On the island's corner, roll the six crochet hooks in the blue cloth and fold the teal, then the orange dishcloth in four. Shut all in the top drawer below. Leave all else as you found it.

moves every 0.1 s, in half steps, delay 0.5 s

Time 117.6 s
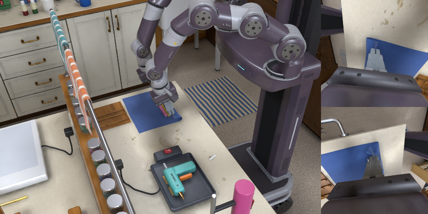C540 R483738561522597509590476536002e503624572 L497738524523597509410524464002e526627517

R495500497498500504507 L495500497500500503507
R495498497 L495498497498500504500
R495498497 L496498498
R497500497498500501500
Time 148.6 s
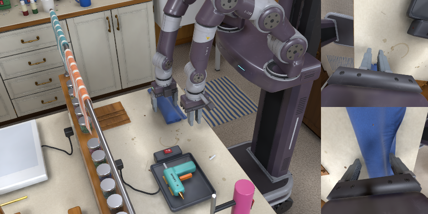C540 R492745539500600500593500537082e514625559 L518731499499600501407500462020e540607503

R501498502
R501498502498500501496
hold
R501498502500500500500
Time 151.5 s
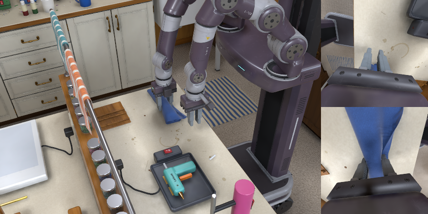C540 R491745539500600500593500537037e514625559 L518731499499600501407500462020e540607503

hold
R501500502500500500490
R501498502500500500490
R499498498498500501490
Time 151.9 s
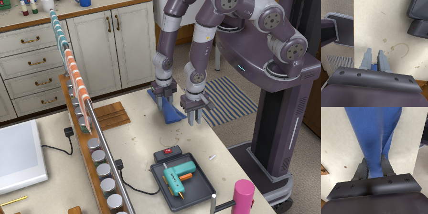C540 R492745539500600500593500537037e514625559 L518731499499600501407500462020e540607503

R501502502500500500490
R505502503502500499490
hold
hold
hold
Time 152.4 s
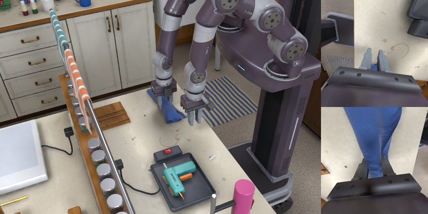C540 R491744539499600500593501537037e514625559 L518731499499600501407500462020e540608503

hold
hold
hold
hold
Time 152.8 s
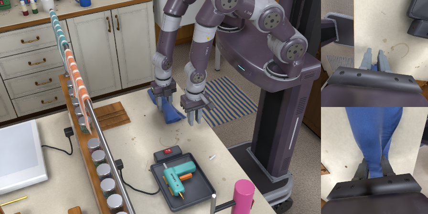C540 R492745539500600500593499537036e514625559 L518731499499600501407500462020e540607503

hold
hold
hold
hold
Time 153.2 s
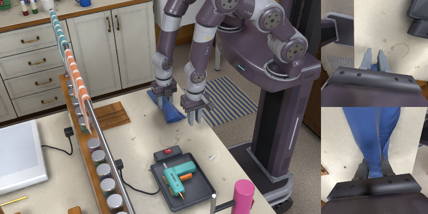C540 R492745539500600501593499537035e514625559 L518731499499600501407500462020e540608503

hold
hold
hold
R499498498
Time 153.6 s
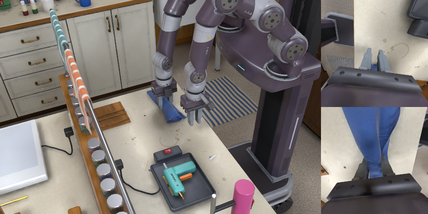C540 R492745539501600501593499537035e514625559 L518731499499600501407500462020e540608503

R497494500
R497492500
R495490497498500504500
R495490497
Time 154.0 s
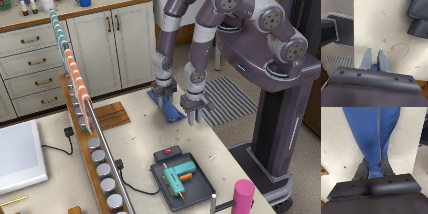C540 R492745539501600501593499537035e514625559 L518731499499600501407500462020e540608503

R500492500498500501500
R500492500
R501496502
hold
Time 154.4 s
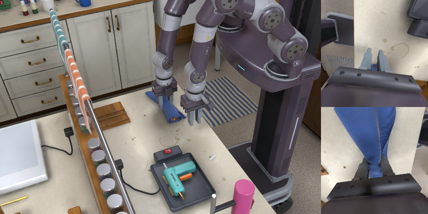C540 R492744539500600500593500537035e515624559 L518731499499600501407500462020e540608503

hold
hold
hold
R500490500
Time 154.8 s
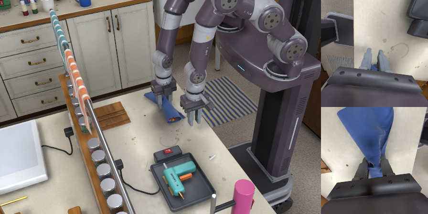C540 R491743539499600500593501537035e515623560 L518731499499600501407500462020e540607503

R500480500
R500474500
R500474500
R498478501
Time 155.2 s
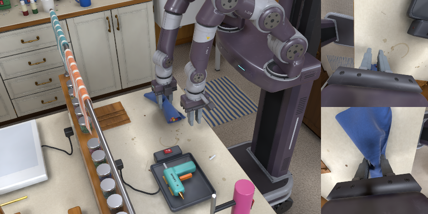C540 R492743539499600500593501537035e515623560 L518731499499600501407500462020e540607503

R497476500
R499476498
R500476500
R500476500
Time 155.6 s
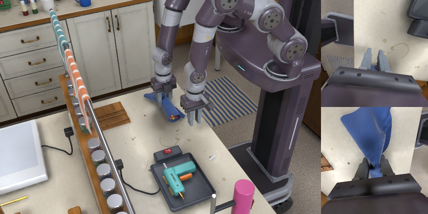C540 R491738539499600500593501537035e516620561 L518731499499600501407500462020e540607503

R500478500
R500486500
hold
hold
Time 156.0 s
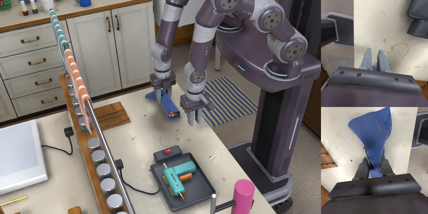C540 R491734539499600500593501537035e517617562 L518731499499600501407500462020e540607503

hold
hold
hold
hold
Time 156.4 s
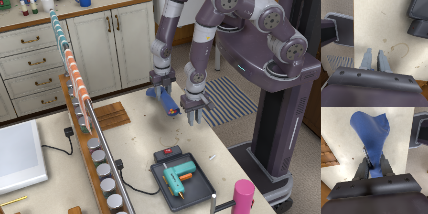C540 R490731539499600500593501537035e518615563 L518731499499600501407500462020e540607503

hold
hold
hold
hold
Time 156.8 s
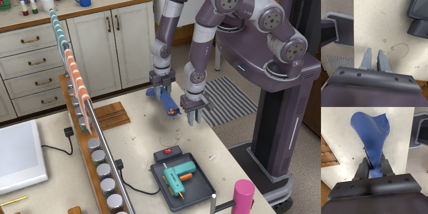C540 R490731539499600500593501537035e518615563 L518731499499600501407500462020e540607503

hold
hold
hold
hold
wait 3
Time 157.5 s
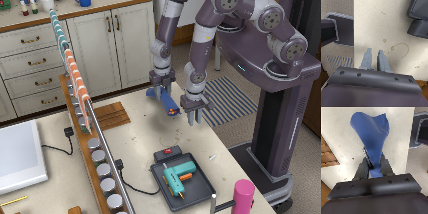C540 R490731539499600500593501537035e518615563 L518731499499600501407500462020e540607503

hold
hold
hold
hold
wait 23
